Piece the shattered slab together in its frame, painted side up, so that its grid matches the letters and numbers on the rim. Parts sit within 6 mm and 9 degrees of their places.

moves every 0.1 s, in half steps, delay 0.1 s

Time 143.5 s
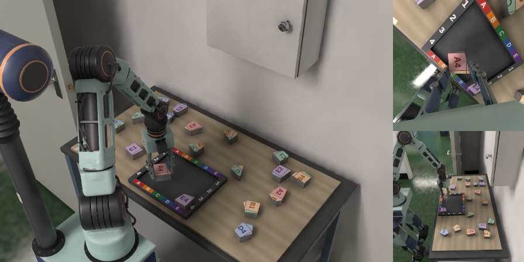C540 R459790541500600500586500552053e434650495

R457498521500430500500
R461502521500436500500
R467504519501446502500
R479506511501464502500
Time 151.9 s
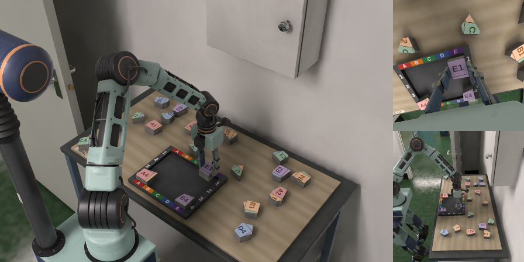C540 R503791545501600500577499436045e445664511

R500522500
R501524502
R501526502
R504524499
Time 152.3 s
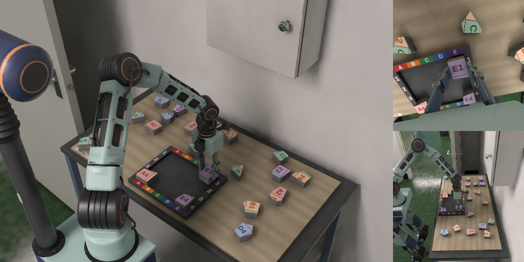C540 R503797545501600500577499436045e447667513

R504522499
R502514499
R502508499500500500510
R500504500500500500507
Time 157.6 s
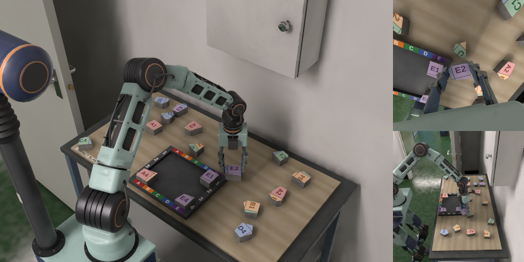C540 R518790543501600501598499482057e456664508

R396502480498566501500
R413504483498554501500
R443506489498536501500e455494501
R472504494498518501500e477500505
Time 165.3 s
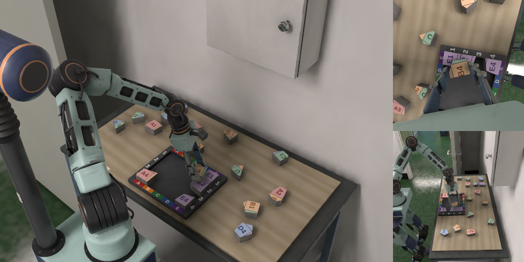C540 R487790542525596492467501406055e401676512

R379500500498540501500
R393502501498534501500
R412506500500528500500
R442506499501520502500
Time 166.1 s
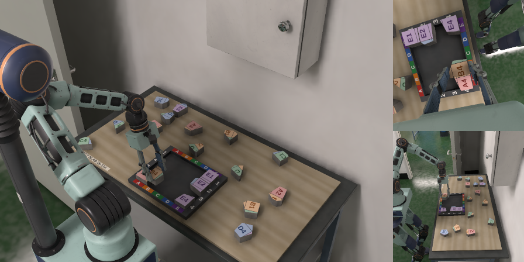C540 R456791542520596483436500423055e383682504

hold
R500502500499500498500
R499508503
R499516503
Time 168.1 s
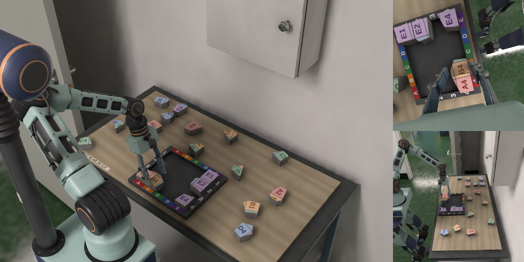C540 R455795544521596483439499420061e383685506

R490488580500458500500
R487496601500448500500e511514517
R487500611502444499500e517518522
R487500611503442501500e524514525
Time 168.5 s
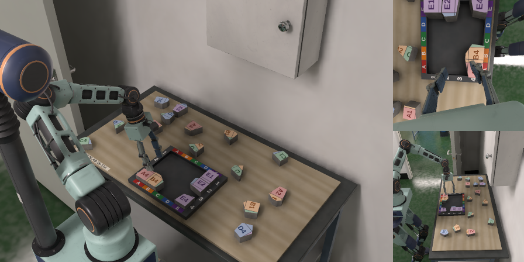C540 R453793565526596491472499404067e386687509

R487500611503442501500
R487500611503442501500
R489500612503442501500
R491500614503440501500
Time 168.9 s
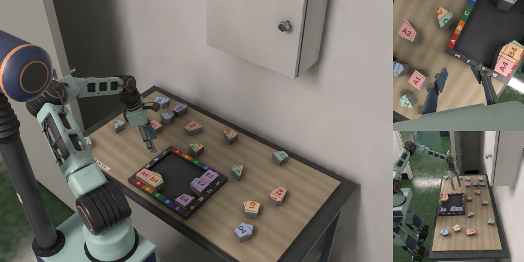C540 R450793589526596503515499401067e393690516

R489500612501440502500
R488500610501442502500
R491500599503450501500
R493500584504458502500e545534528
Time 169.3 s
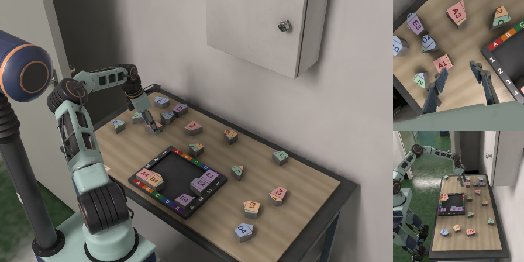C540 R447793613522597513555498416067e405697525

R496500555504472502500
R499500527503484501500
R499500510
hold
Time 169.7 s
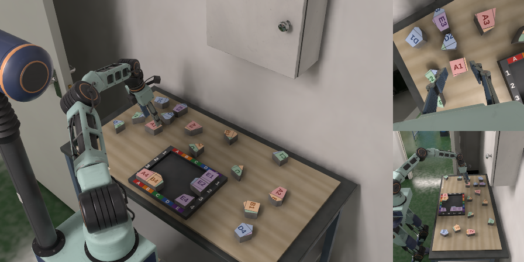C540 R447793621520597517566500425067e410701528

hold
hold
R500512500
R500524500
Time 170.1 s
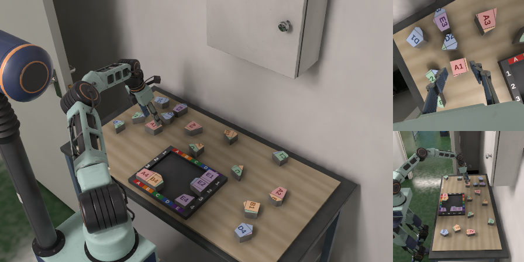C540 R447794621519597517566500425067e410701528

R503534501
R501534502
R500528500
R500518500500500500478
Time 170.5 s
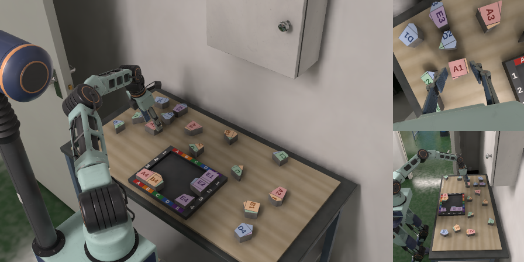C540 R447801621520597517566500425067e410705529

R502510499
hold
hold
hold
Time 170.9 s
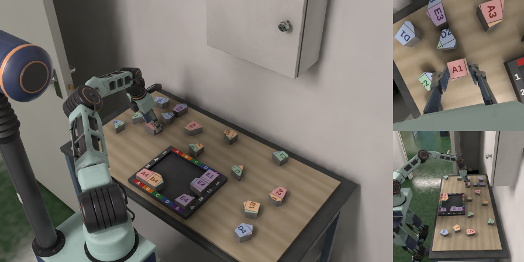C540 R447802621519597517566500425053e410706529

hold
R500490500500500500492
R500476500
R501452497
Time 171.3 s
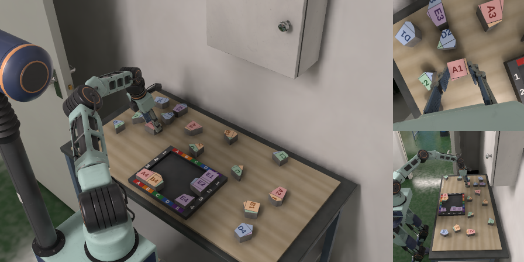C540 R447800621519597517566500425052e410704529

R503436491
R516446466500496500500
R530470433500494500500e476430468
R541488406500492500500
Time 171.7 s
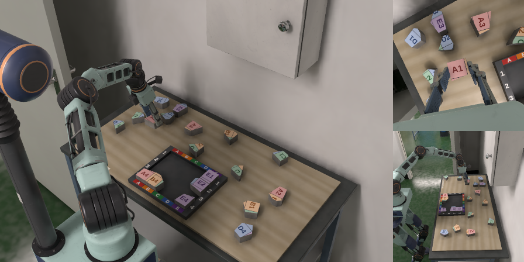C540 R451790613519597518568501427052e407692524

R548496390500490500500
R551500383499488498500
R552500382497488499500
R545502394497490499500
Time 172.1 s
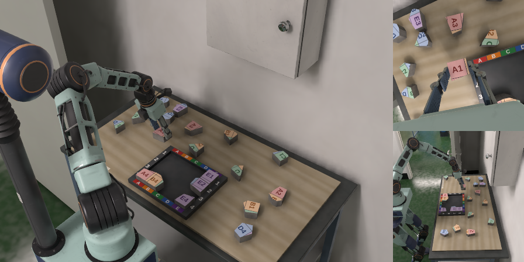C540 R461790589517596521574501433052e410672513

R539506410498492501500
R527506442
R515504471497498499500e507492496
R503502491e494504502
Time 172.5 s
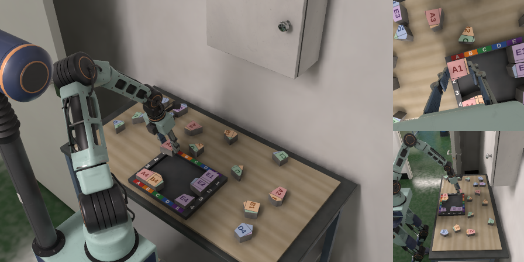C540 R467791575516596522577502437052e416664509

hold
hold
hold
R500502500
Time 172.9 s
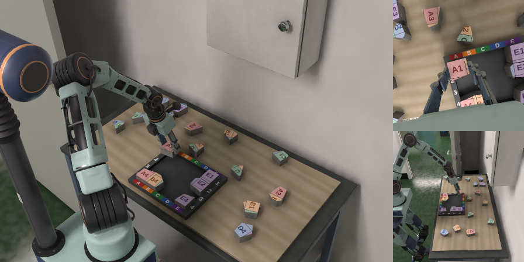C540 R467791575516596521577501437052e416665509

R502508499
R502516499
R500522500
R498524501
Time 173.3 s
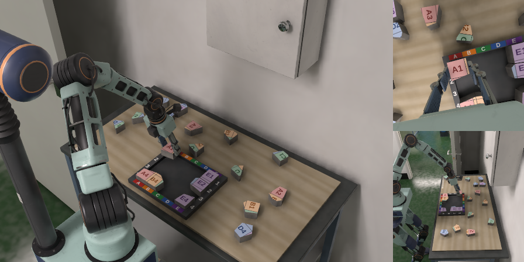C540 R467795575516596521577501437052e417666511

R501526502
R501526504
R499522506
R499514503
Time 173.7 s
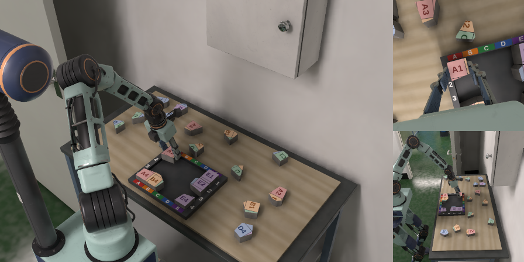C540 R467800575516596521577501437052e418669514

R501508502500500500510
R500502500500500500506
hold
hold
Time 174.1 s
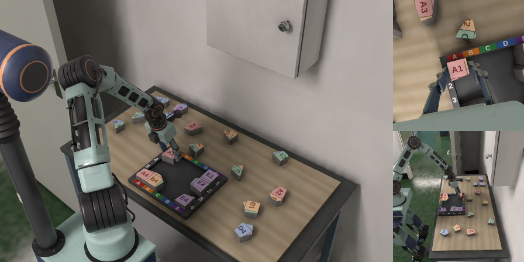C540 R468801576516596521577501437059e418670514

hold
hold
R501480502
R502460506500502500500
R510460522500506500500
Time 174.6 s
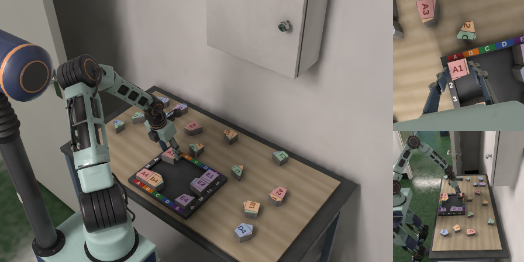C540 R468797576516596521577501436059e417668512

R524474549500514500514
R540488584498524501500e492566546
R551498608498530501500e505594563
R555502614500532500500e528604565
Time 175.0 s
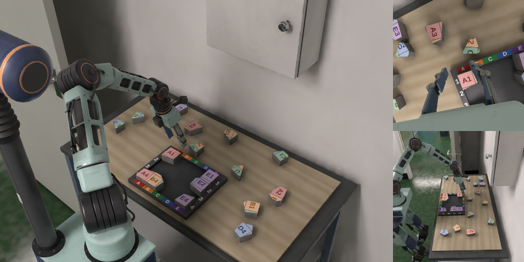C540 R475793593519597517565500424073e416681521

R558500615502532499500e552608562
R549500601502528499500e562600548
R541502585503524501500e573590536
R534502566503518501500e573580524
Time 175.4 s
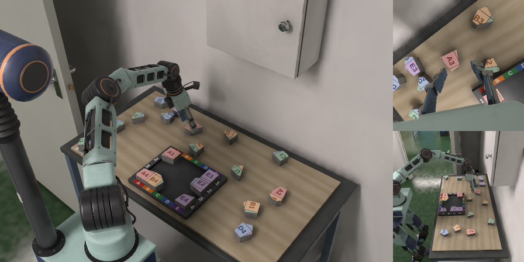C540 R486793615523597511547499412073e430703532

R523500542503512501500e555552512
R510500522
R504498509
hold
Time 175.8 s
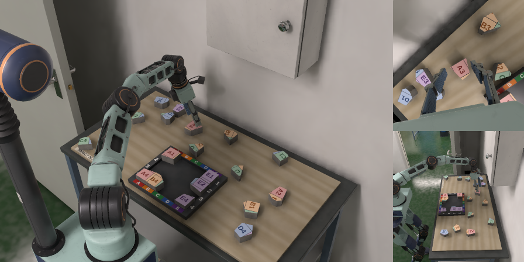C540 R489793620523597510542500409073e438711534

hold
hold
R500510500
R503520501
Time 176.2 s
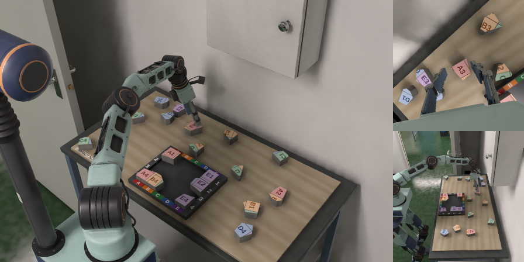C540 R489794621523597511543500410073e438711534

R503528501500502500500
R500530500
R500522500
R500516500500500500479
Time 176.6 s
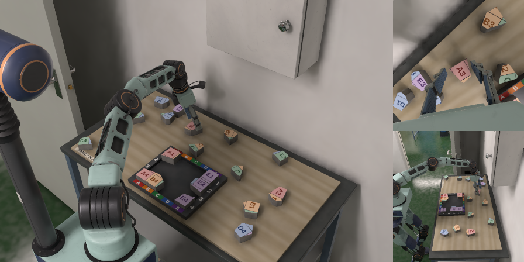C540 R489800621523597511542500409073e439715534

R500508500
R500504500
hold
hold
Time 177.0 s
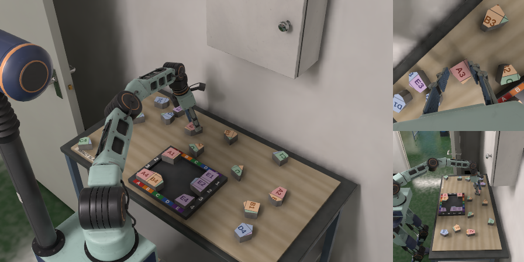C540 R490801621523597511542500409058e439715534

hold
R498490501500500500492
R500476500
R499452498502498499500
R495438492500494500500
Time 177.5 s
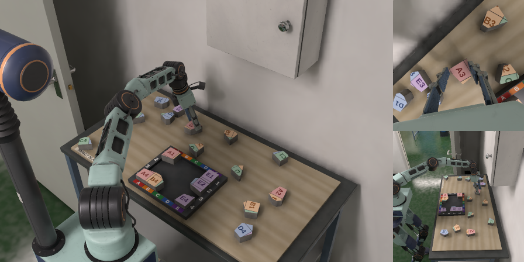C540 R490798621523597511542500409058e438712534

R483448473500478500500
R471470452500460500500
R457486430499446498500e432398461
R449494414499436498500
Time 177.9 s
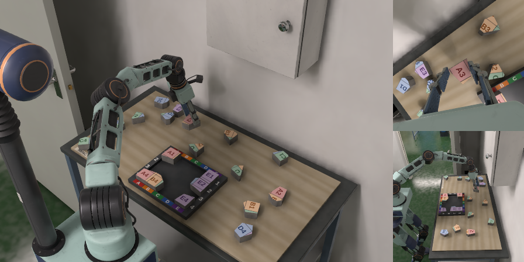C540 R485789613520596517561501421058e426692528

R444500403497428499500
R442500400496422501500
R439502396496420501500
R441500398497420499500
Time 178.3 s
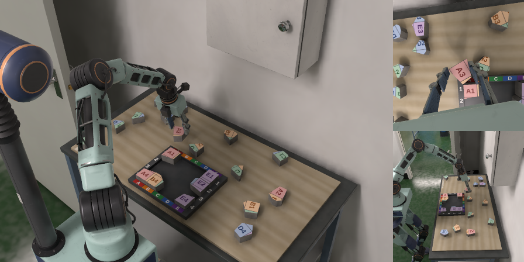C540 R472788593509596526594501466058e427667514

R440500401497418499500e546430439
R440500401496418501500
R443502408496424501500
R452504419498434501500
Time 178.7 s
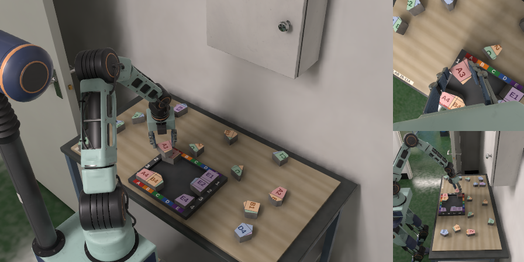C540 R458788571493596526597500526058e437654500

R462506439498450501500
R480506465498470501500
R493506486497486499500
hold
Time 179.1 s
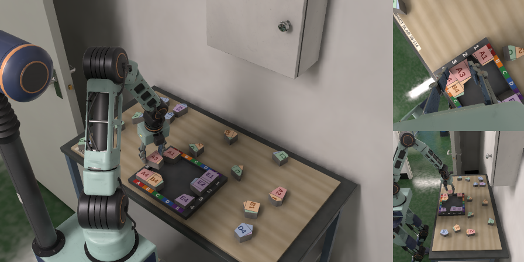C540 R451789560485596522583500555058e442651497

R500500500
hold
hold
R500502500
R500508500498500501500
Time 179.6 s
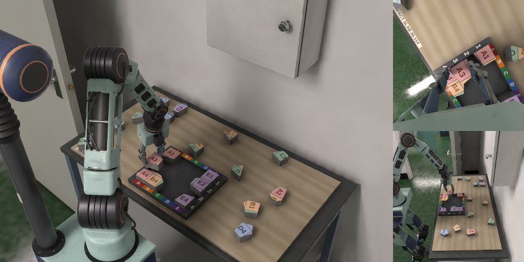C540 R451790560485597521583500556058e442651497

R502514499498500504500
R503518501497500507500
R504522502492500513500
R506522506488500518500
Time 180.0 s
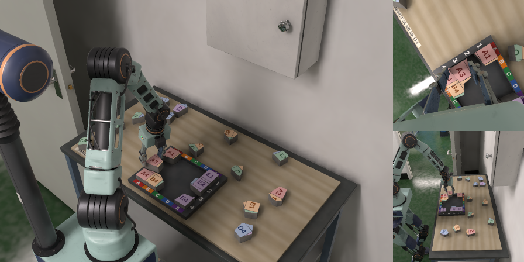C540 R452793560481596519583505556058e445655501

R505522504489500517500
R501520502493500512500
R498514501
R498508501498500501510
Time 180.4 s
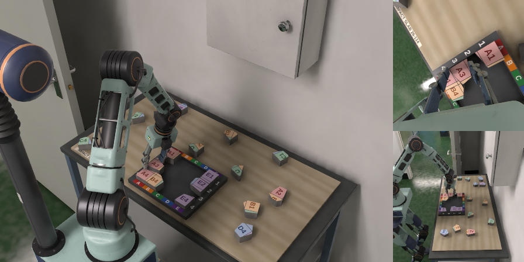C540 R452798561471595511582518555058e450661506

R500502500500500500509
hold
hold
hold
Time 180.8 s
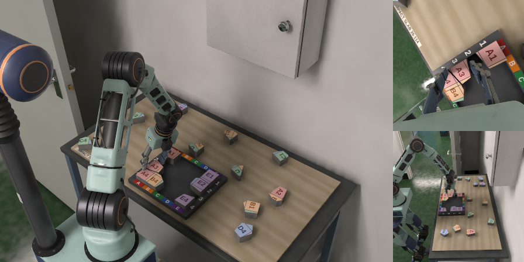C540 R452799561471595511581518555067e450661507

R496500498
R491498494e489496498
R491498494
R492500495
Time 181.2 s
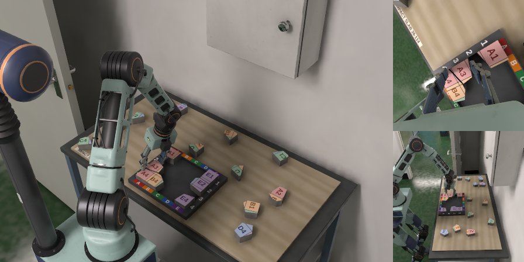C540 R451798560471595512582518555067e448660506

hold
R499500498
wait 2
R500500500
hold
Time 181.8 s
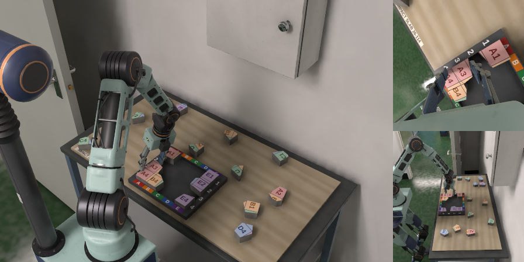C540 R450799559471595511582518555067e448660506

R500492500
R498476501
R486472507499494498500
R465480520499486496500
R439492535497474492492
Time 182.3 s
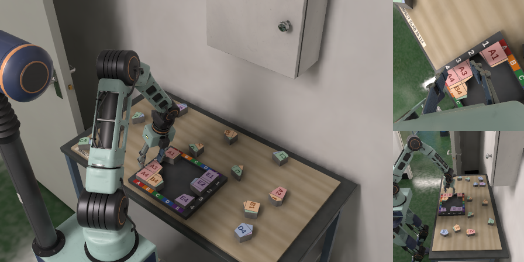C540 R448794561472595510580518558067e445658505

R417498549498462489500
R403500556497456488500e430528531
R397500558498456487500e424534530
R397500558501456487500e429536527
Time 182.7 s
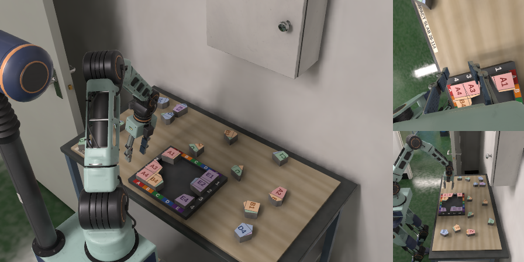C540 R430793571478598501562513578059e430664511

R398500557502454489500e433538525
R400500556504454488500
R398502557506456487500
R400502556507456488500
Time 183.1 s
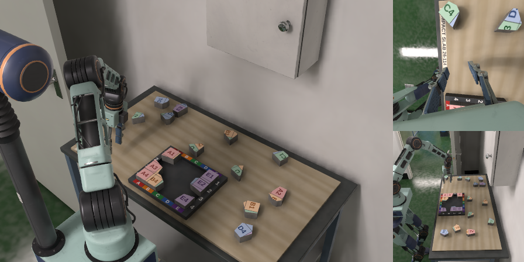C540 R408794584488599496532508594059e416673516

R399500554506456491500
R404500551506458491500
R417500545508464490500
R436500534508472495500
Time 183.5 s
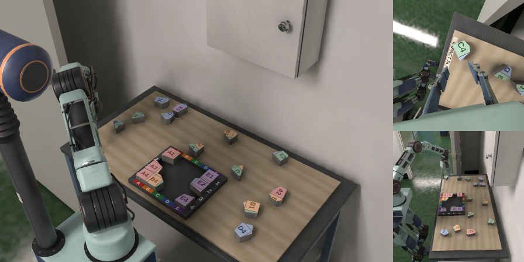C540 R387794595498600497500503600059e405687520

R465500520504484499500
R487500509503494501500
hold
hold
